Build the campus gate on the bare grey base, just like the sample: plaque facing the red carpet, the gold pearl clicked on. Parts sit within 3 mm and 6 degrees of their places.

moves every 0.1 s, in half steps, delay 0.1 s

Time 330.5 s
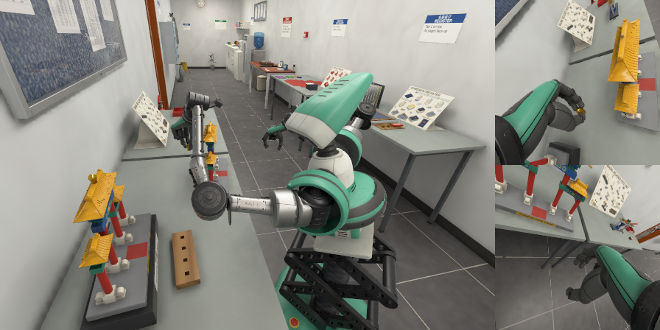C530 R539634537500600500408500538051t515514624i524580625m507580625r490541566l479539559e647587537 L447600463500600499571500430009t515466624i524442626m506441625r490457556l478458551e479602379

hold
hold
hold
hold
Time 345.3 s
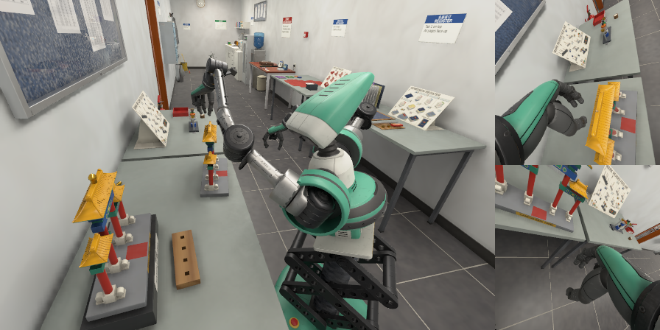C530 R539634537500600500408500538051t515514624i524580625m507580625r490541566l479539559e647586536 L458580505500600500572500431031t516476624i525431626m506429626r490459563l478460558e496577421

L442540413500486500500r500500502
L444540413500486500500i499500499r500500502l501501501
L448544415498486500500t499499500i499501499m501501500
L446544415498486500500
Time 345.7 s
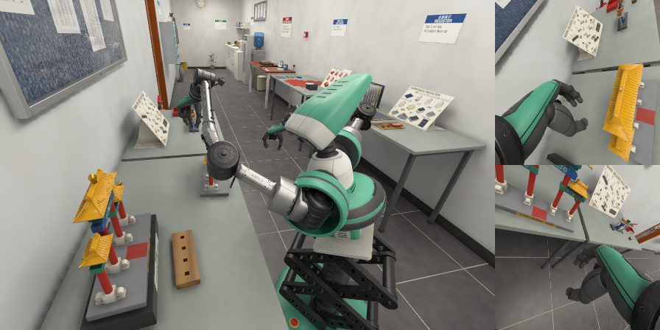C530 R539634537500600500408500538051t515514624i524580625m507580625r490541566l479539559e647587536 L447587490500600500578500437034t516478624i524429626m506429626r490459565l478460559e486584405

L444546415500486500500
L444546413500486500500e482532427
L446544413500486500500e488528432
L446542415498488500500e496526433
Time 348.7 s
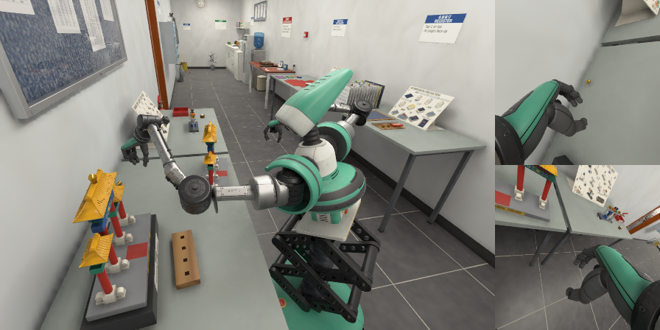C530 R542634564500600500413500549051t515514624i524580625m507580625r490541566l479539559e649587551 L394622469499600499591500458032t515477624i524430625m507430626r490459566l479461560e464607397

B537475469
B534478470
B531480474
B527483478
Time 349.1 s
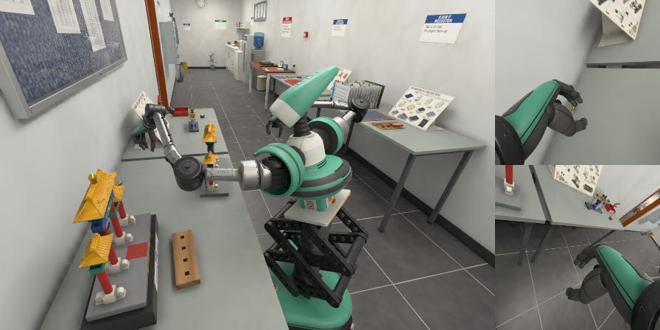C530 R546635585500600500417501556051t515514624i524580625m507580625r490541566l479539559e651587562 L391622504499600499586500450032t515477624i524430625m507430626r490459566l479461560e454607425

L500500498 B521486482
B515491487
B508495493
hold
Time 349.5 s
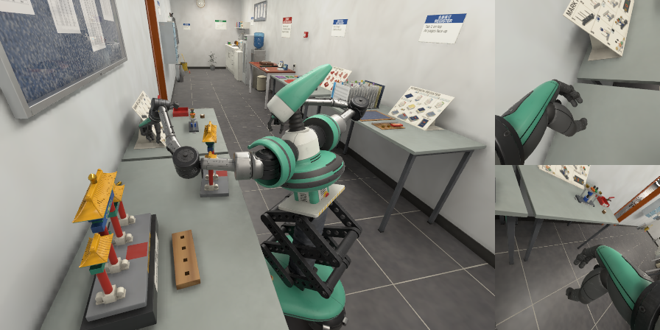C530 R549635598500600499420501561051t515514624i524580625m507580625r490541566l479539559e653587569 L390622524499600498584500445032t515477624i524430625m507430626r490459566l479461560e449607442

hold
hold
hold
hold
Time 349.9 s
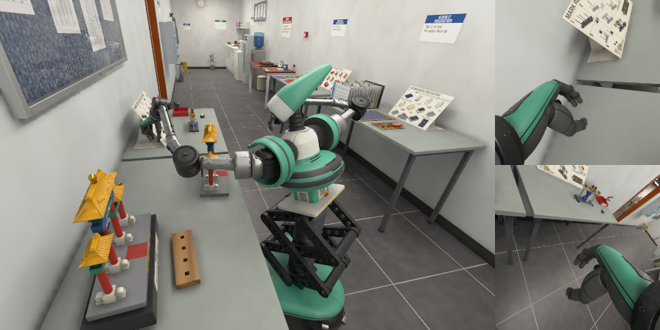C530 R550634598500600500421500561051t515514624i524580625m507580625r490541566l479539559e654587569 L390622525499600499583500445032t515477624i524430625m507430626r490459566l479461560e449607443

Lt500501501i500498501m500501499
Lt500508502i499489502m499509494
Lt499520502i496478502m498522478
Lt500528499i496472498m499525460
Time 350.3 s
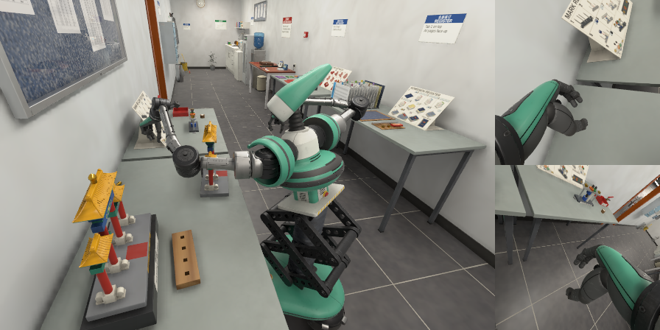C530 R550634598500600500421500561051t515514624i524580625m507580625r490541566l479539559e653587569 L390622525499600499583500445036t515480625i524426627m506433623r490459566l479461560e449607443

Lt500526497i494477496m502515462
Li495487497
Lm500501492
Lm500500495
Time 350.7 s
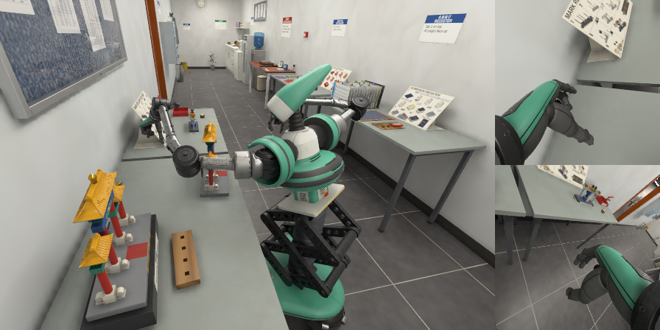C530 R550634598500600500421500561051t515514624i524580625m507580625r490541566l479539559e653587569 L390622525499600499583500445069t515510624i517395624m506457580r490459566l479461560e449607443

Lm500499496
L491504491496500504500t500490501i499505501
L474516479487500509500t500485501i499510501
L458528465478500514500t500485501i499512501
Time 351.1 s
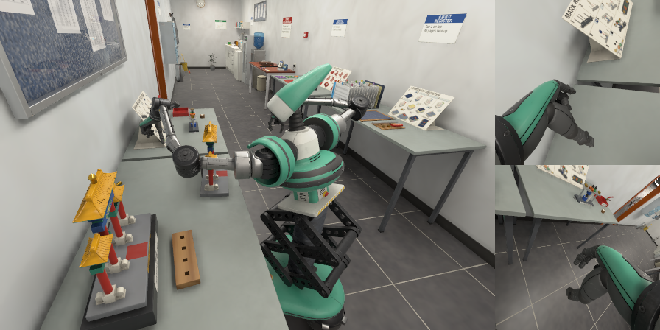C530 R550634598500600500421500561051t515514624i524580625m507580625r490541566l479539559e653587569 L389622525498600498583500445067t515509624i515398625m506456574r490459566l479461560e449607443

L449534456472500517500t500487500i500509499
L443538451468500518500t500487500i500509499
L441538451467500520500t500487500i500510500
L443540451467500520500t500488500i500513500
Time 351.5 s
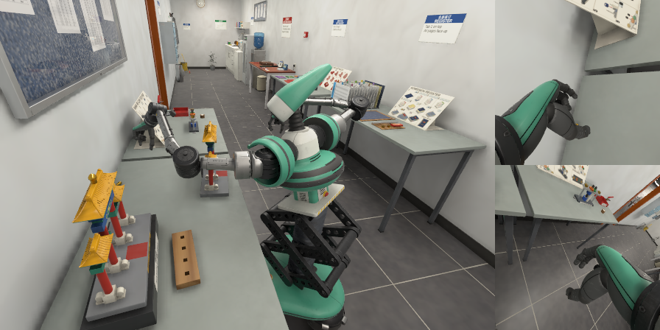C530 R550634598500600500421500561051t515514624i524580625m507580625r490541566l479539559e653587569 L379629516488597480583499445041t515490624i515412625m506456574r490459566l479461560e449608444

L444540449469500521500t500491500i500512500
L443544451469500521500t500502500i500501500
L445550453467500520500t501493499i501509499m500500499r500500499l500500499e500508502
L454552462472500519500t501500500i500503500m501500500r500501500l501500500
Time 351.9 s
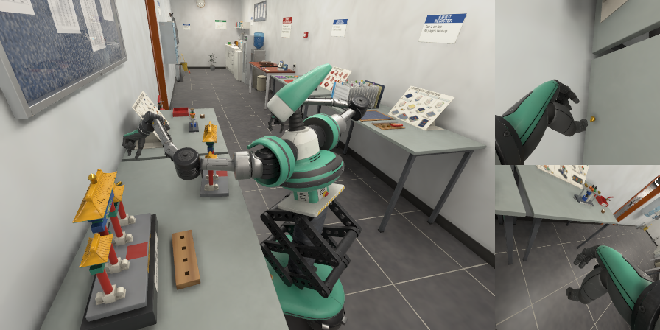C530 R550634598500600500421500561051t515514624i524580625m507580625r490541566l479539559e653587569 L367637505474588460583499445024t515480624i515425625m506456574r490459566l479461560e449610444

L465550472478500516500t500497500i500505500m500500501
L478548481485500510500t500489498i501511498m500500499r500500499l500500499
L489538489t500499500i500501500m499500500r500500501l499500500
L497526494r500500501l500500501
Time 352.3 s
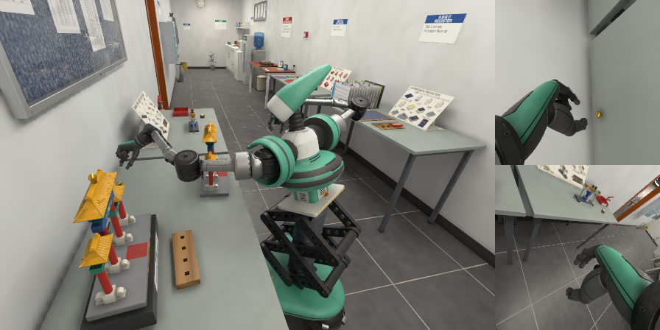C530 R550634598500600500421500561051t515514624i524580625m507580625r490541566l479539559e654587569 L358647499466577446584499445015t515475624i516432625m506457574r490460565l479461559e449613445

L500512498m500500501r500500501l501500501
hold
hold
L500498500
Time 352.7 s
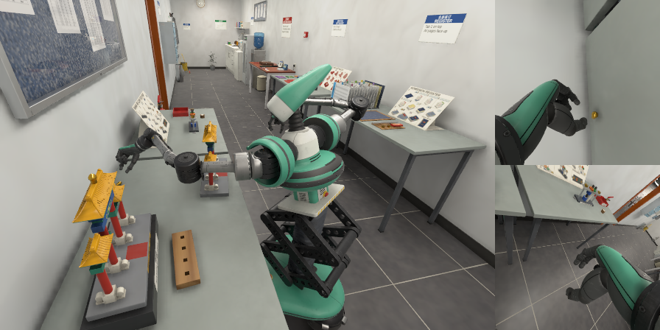C530 R550634598500600500421500561051t515514624i524580625m507580625r490541566l479539559e654587569 L358651498465576445583499445018t515476624i515430625m506457574r490460566l479461560e449614445

L497508494
L490526483500504500500
L485542472500506502500
L483544470500508502500
L485540472500506500500
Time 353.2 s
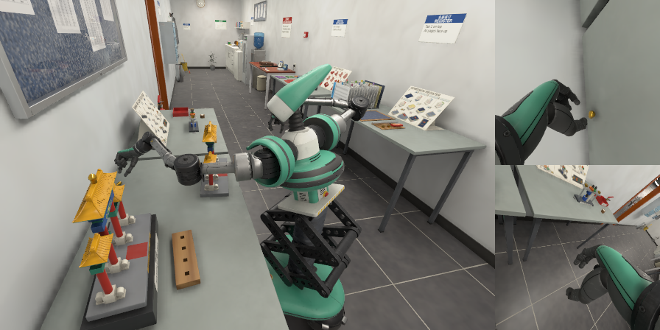C530 R550634598500600500421500561051t515514624i524580625m507580625r490541566l479539559e653587569 L356655495464576446582499443018t515476624i515430625m506457574r490460566l479461560e449616442

L486534478502506500500
L490528483
L493522487500502500500
L497514492500502500500
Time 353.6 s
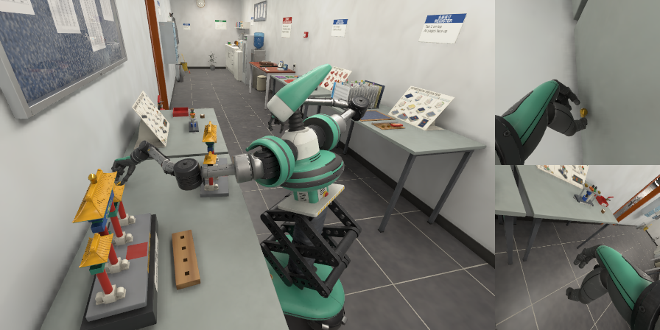C530 R550634598500600500421500561051t515514624i524580625m507580625r490541566l479539559e653587569 L353663490461576448580500440018t515476624i515430625m506457574r490460566l479461560e450619439

hold
hold
hold
L502500502t500498500i500502500
Lt500496500i500503500r500500499l500500499
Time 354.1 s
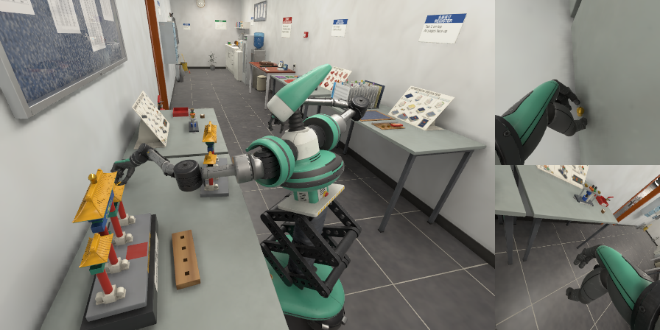C530 R550634598500600500421500561051t515514624i524580625m507580625r490541566l479539559e654587569 L353665489461576448580500439018t515476624i515430625m506457574r490460566l479461560e450619439

Lt500494499i500506499m500500497r500500497l500500497
Lt501494499
Li501505499m500500497r500500497l501500497
Lt500497500m500500497r500500497
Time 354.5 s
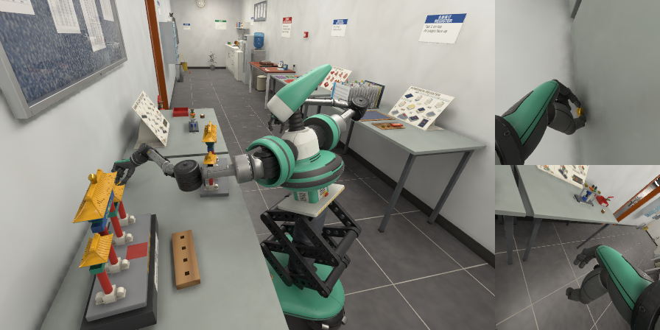C530 R550634598500600500421500561051t515514624i524580625m507580625r490541566l479539559e653587569 L353665490461576448580500439010t515470623i515435625m506457571r490460564l479461557e450619439

Li500502500m500500497r500500497l500500498
Lt500498500i500502500m500500497r500499498l500499498
Lt501498500i500502500r500499498
Lt500497499i500503499m500499498l500499499
Lr500499499
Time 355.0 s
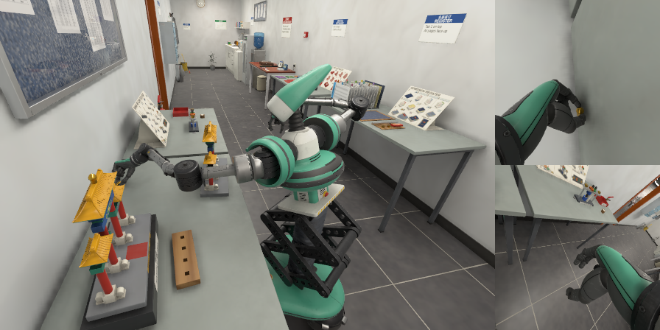C530 R550634598500600500421500561051t515514624i524580625m507580625r490541566l479539559e653587569 L353665490461576448579500439007t515468624i516437625m506457567r490459560l479460554e450619439

Lt500497499
Li500502500
hold
hold
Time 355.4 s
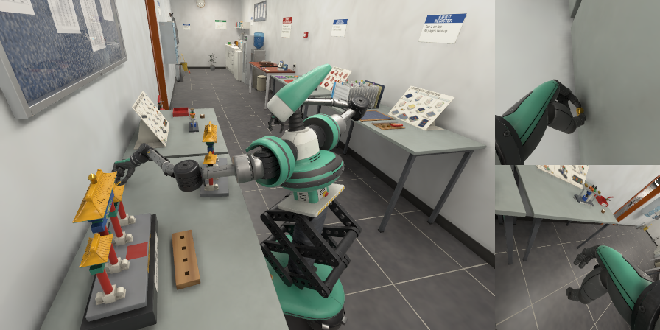C530 R550634598500600500421500561051t515514624i524580625m507580625r490541566l479539559e653587569 L353665490461576448579500439006t515468623i516438624m506456566r490459559l478459554e450619439

L502494502
L505488505i500503499
L517482512509500495500
L526480517515500490500
